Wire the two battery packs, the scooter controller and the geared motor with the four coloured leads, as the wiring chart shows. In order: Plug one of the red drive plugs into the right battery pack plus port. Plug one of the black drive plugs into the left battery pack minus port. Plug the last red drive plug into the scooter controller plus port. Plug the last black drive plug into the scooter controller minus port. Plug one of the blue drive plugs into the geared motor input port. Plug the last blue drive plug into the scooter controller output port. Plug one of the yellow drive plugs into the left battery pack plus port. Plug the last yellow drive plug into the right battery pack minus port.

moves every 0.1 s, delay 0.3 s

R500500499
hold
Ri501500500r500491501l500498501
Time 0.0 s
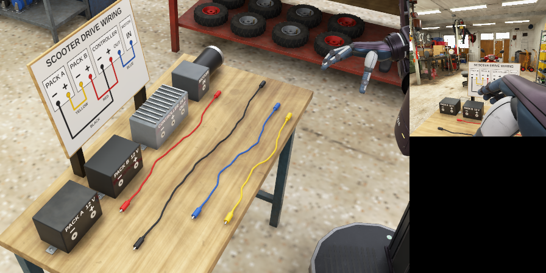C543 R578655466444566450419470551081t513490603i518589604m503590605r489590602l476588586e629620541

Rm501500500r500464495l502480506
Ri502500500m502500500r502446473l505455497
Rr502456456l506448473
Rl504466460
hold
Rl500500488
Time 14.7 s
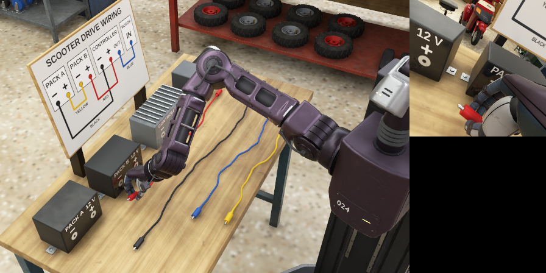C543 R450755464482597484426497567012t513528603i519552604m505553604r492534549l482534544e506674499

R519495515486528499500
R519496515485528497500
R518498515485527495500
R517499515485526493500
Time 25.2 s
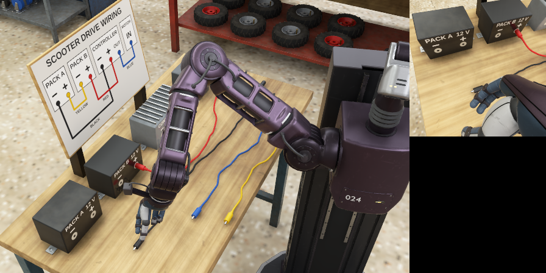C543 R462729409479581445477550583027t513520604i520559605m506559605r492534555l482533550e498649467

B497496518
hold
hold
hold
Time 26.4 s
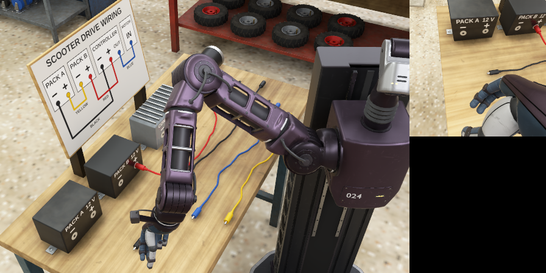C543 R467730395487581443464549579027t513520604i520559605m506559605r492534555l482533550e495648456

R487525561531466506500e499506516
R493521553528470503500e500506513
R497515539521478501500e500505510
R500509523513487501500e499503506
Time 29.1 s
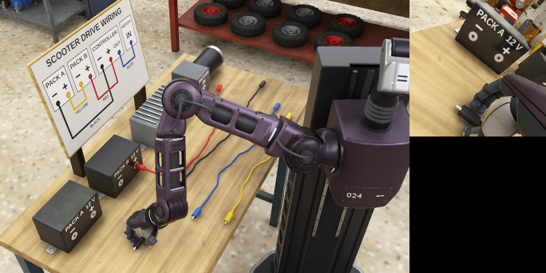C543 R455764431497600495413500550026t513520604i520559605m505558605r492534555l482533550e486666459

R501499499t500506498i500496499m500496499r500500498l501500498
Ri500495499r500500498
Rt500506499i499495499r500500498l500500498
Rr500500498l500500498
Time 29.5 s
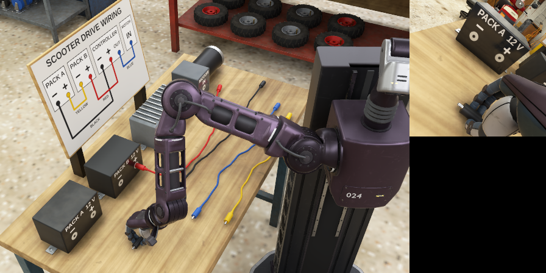C543 R455764431497600495413500550013t514529603i520554605m505555604r492534553l483533548e486666459

Rt501507498m500496499r500500498
R501498499t501508498r500500498l500500498
R499492499500501501500i500495499r500501498
R498485498498502503500
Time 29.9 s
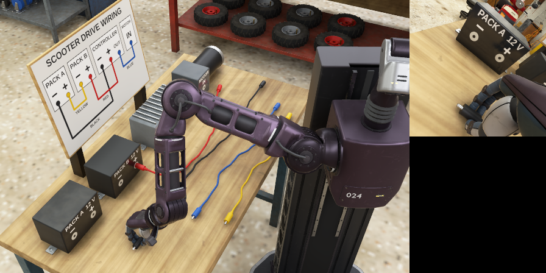C543 R455764430497600495413500550013t513529603i519553605m505554604r492534550l482533545e486666459

R497483497493508507500
R497486496489514512500t501509498m499495499r499501499l500501500
R496489495485519514500
R494490495484522513500
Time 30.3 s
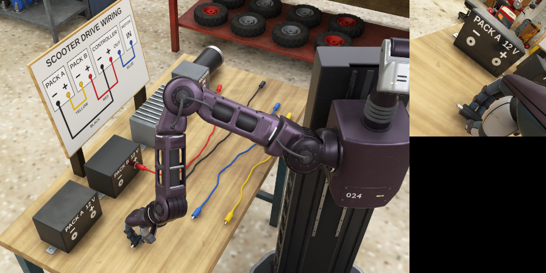C543 R454760430494600493414499552012t513529604i520553605m506554604r492534548l482533544e487664460

R492491494483525510500t501510496i499494498m500495498r500501499l500501499
R491492492482526506500
R489493491482527502500
R488494492483527499500
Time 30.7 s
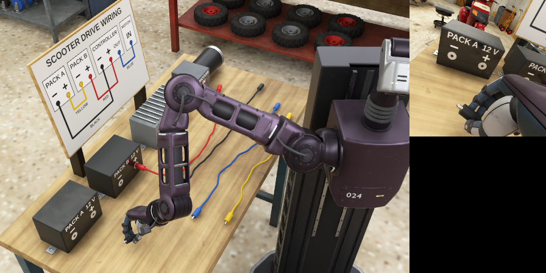C543 R451755428473594477432498573012t513529604i520553605m505553605r491535548l482534544e487665463

R488496492484526496500
R488497492484526493500
R487498492485526490500
R487499492485526489500e496514502
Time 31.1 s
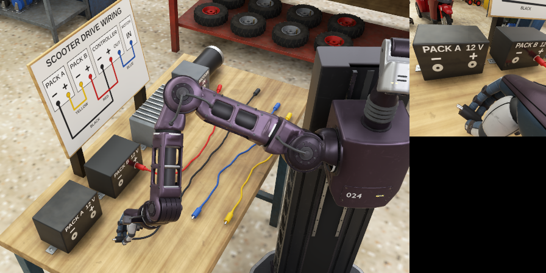C543 R446753424461586468464517592012t513529604i520552605m505553605r491536547l482535543e486668464

R487501493484524487500
R487503495484523487500
R488504497484521486500t502510497
R490506498485518487500
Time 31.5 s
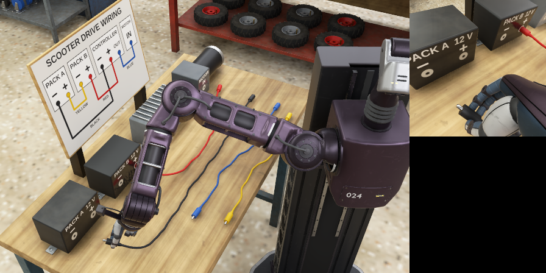C543 R440752421460584464502540592012t513529604i520552605m505553605r491536547l482535543e485672464

R491506499488513490500
R494507500491508493500
R497504501495504497500
hold
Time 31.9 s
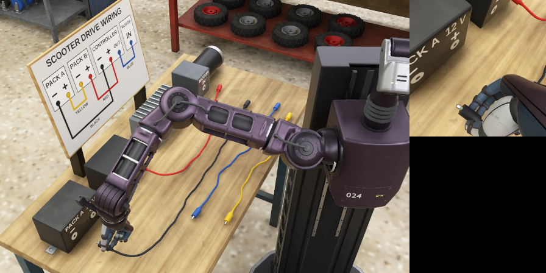C543 R436754420465583457532554578012t513529604i520552605m505553605r491536547l482535543e484677465

hold
hold
hold
hold
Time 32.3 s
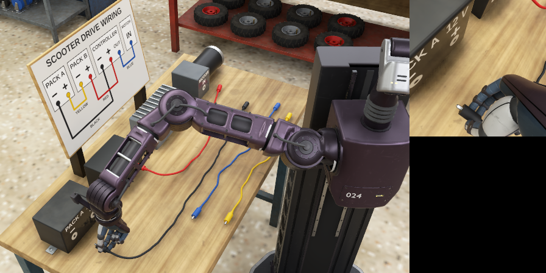C543 R434756420466582453541558570012t513529604i520552605m505553605r491536547l482535543e483679465

R490500504500500499500t503511497
R480500508499499498500
R474500511499499498500
R475500511
R480500509500500500500
R487499507500500500500
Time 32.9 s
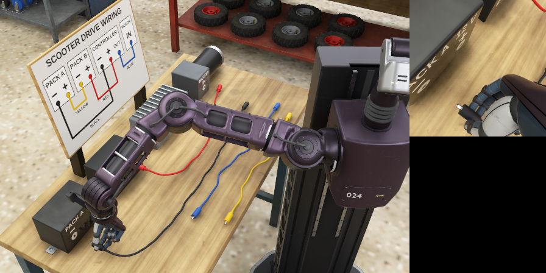C543 R430756422468582452542557570012t514529604i520552605m505553605r491536547l482535543e483681463

R493499504
R496499502
R497500501
R497499501
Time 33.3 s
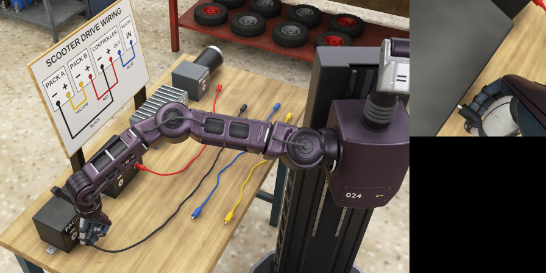C543 R421756426469582452542557570012t514529604i520553605m505553605r491536547l482535543e481685459

hold
hold
hold
Rt504521491i498490497m500490496r500500501l500500501
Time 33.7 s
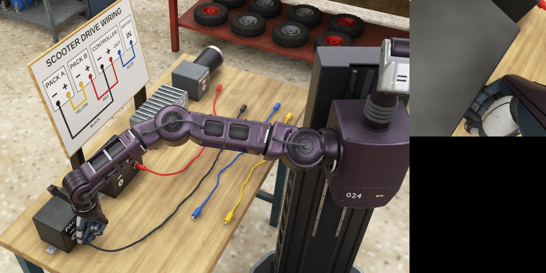C543 R419756426469582452542557570012t513529604i520552605m505553605r491536547l482535543e481686458

Rt506533481i497483494m499483492
R499499501t507539475i497480492m499480490
R497499503t508538475i497479491m499480489
R496499503501501501500r500500499
R495499504m501479489l500500499
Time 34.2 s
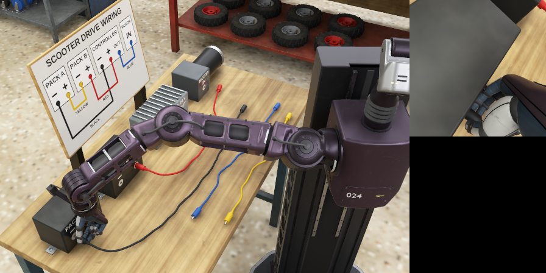C543 R419756426469582452542557570011t513530604i519552605m506553605r492536548l481535543e481686458

R493499504501501502500i494479490
R492498505i493477489
R491498506500501502500t506535477i493479490
R490498507
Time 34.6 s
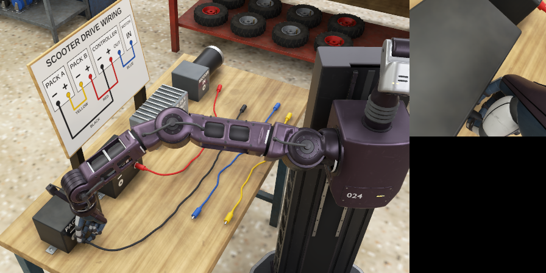C543 R418756427469582452542557571008t512532603i523552605m502553605r492536547l481535543e481686457

R494499505
R500499500
R501499500
hold
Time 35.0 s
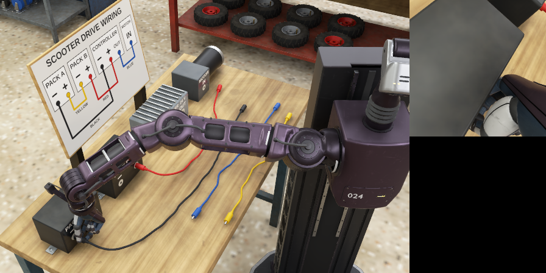C543 R417756428468582453543557570008t507532602i524551605m505555606r492536547l481535543e480687456

hold
R498498502
R496497503
R495497503
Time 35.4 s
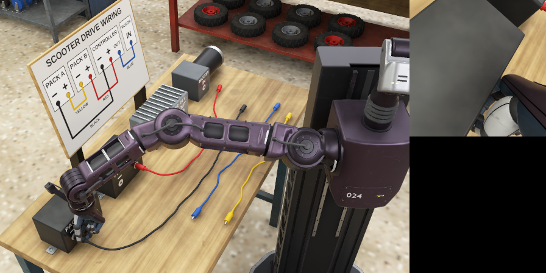C543 R417756428467582453543557570008t508532602i525551605m505554606r492536547l481535543e480687457

hold
R495498503
R495499503
R495499504
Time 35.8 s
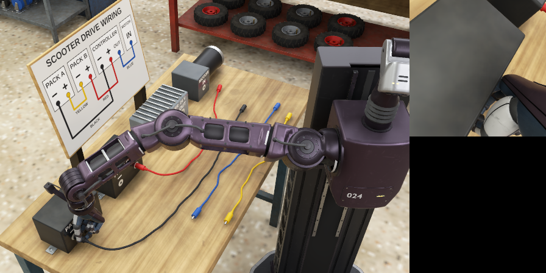C543 R417756428468582453543557570008t508532602i525551605m505555606r492536547l481535543e480687456

hold
hold
R495498503
R498499502
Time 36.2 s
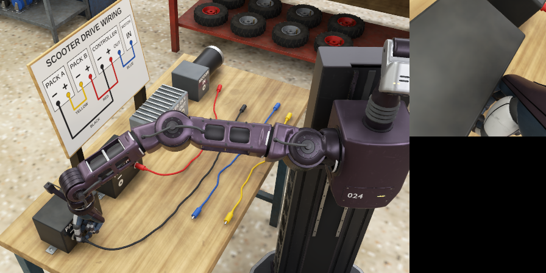C543 R417756428468582453543557570008t507532602i525551605m505555606r492536547l481535543e480688456

R500499500
R500499500
hold
hold
R497498502
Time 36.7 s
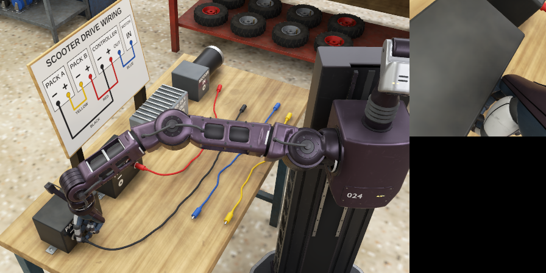C543 R417756428467582453543557570008t508532602i525551605m505554606r492536547l481535543e480687456

R496497502
R495497502
hold
R494498502
R495499502
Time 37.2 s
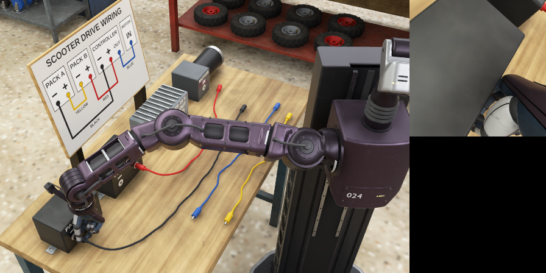C543 R417756428468582453543557570008t508532602i525551605m505555606r492536547l481535543e480687456

R495499503
R496499504
R495498503
hold
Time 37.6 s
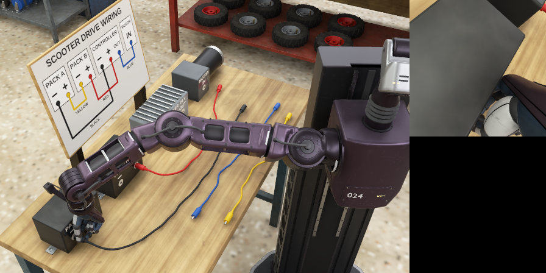C543 R417756428468582453543557570008t507532602i525551605m505555606r492536547l481535543e480688455

R497499501
R500499499
hold
hold
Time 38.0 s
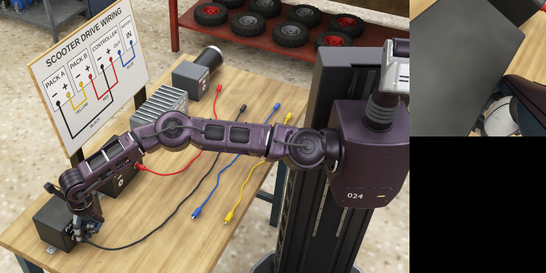C543 R417756428468582453543557570008t507532602i525551605m505555606r492536547l481535543e480688455

R499499500
hold
hold
R502499499
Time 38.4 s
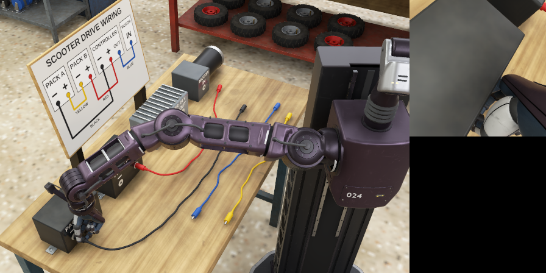C543 R417756428467582453543557570008t508532602i525551605m505554606r492536547l481535543e480687456

R504499498
R504499498
R504499498t506528485i492484493m499483491
Rt502510497i497495499m500494498
Rt500499500i501501500m500501500
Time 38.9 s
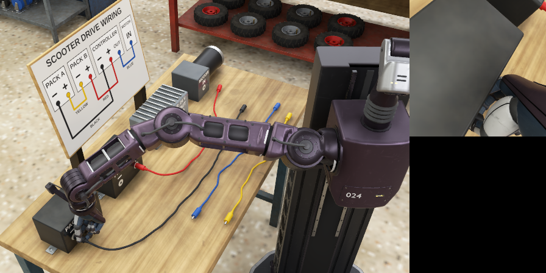C543 R417756428467582453543558570008t509532603i526551605m505554606r492536547l481535543e481686457

Rt500497500i502503500m499503500
Rt499496499i502504499m499505500
Rt501493500i498505499m499506499r500500503l501499503
Rt502493501i496504500m500502499r500499503
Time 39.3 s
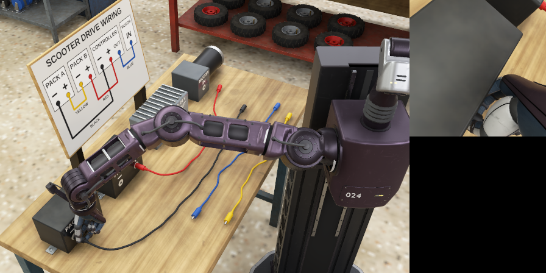C543 R417756427467582453542558570012t510529603i526553606m506555606r492536547l481535543e481685458

Rt503495502i496502501m500498500r500498506l501499505
Ri496500500m500497500r500500504l500499502
R503499498r500500503
R504498498i498499500r500500502l500500501
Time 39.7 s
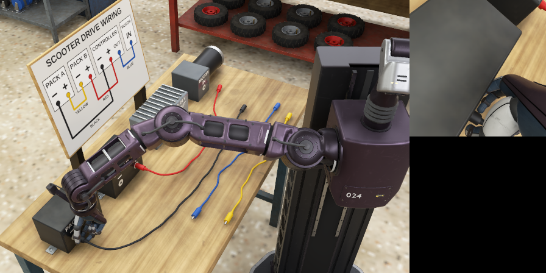C543 R418756427467582453542558570023t510524603i524557605m505560605r492535549l482534545e481685458

R504498498
Rr500500502
Rr500500501l500500501
Rl500500501
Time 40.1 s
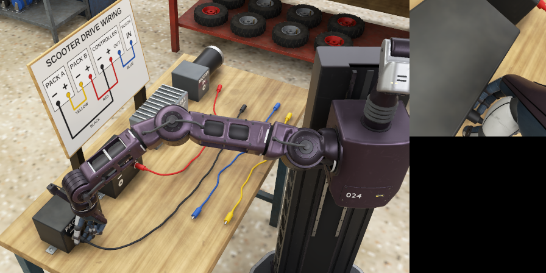C543 R418756427467582453542557570024t512521605i520557605m505558605r492534554l482533547e481685458

Rl500500501
R503496499l501500501
R505491498
R512488495
R521489490499499499500l500500501
R530495486499498498500
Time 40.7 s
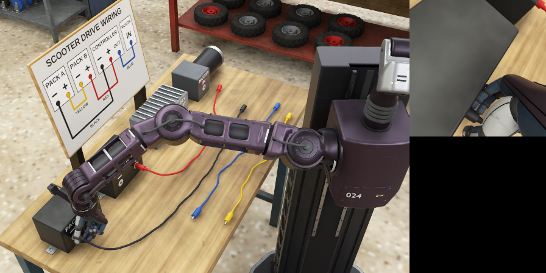C543 R419755426467582453542557570024t512521605i520557605m505558605r492534555l482533549e481685459

R535502483
R530505485
R516503492
hold
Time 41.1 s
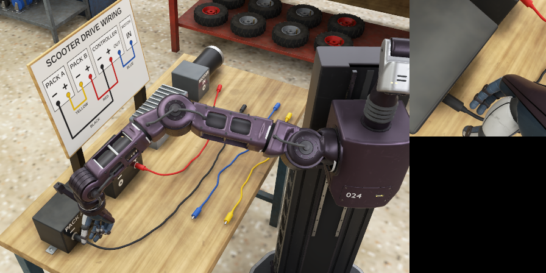C543 R426752423468582452542558570024t512521605i520557605m505558605r492534555l482533550e483680463

hold
hold
R501499499
hold
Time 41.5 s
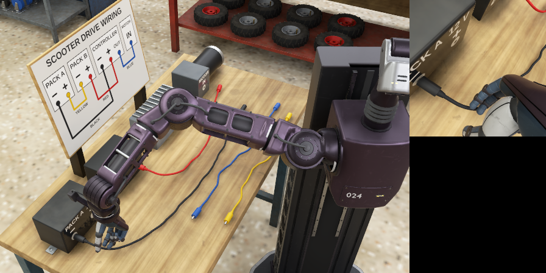C543 R434753420469582452542557570024t512521605i520557605m505558605r492534555l482533550e483678464

R493499503
R479498511
R469498517
R466500518
R473503514
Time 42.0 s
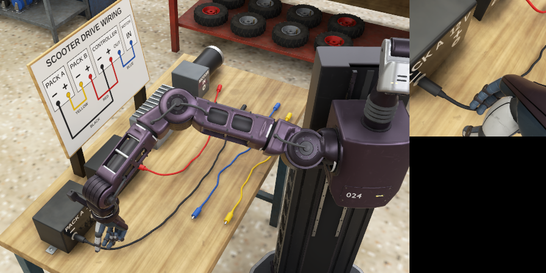C543 R433753420469582452542557570024t512521605i520557605m505558605r492534555l482533550e483678464

R484507508
R494508503
R499506501
R501503501
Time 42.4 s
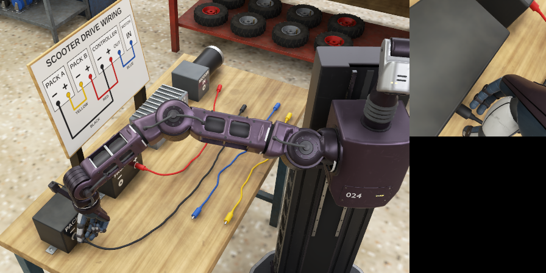C543 R420753427470582451542557570024t512521605i520557605m505558605r492534555l482533550e481683459

hold
hold
hold
R502499499
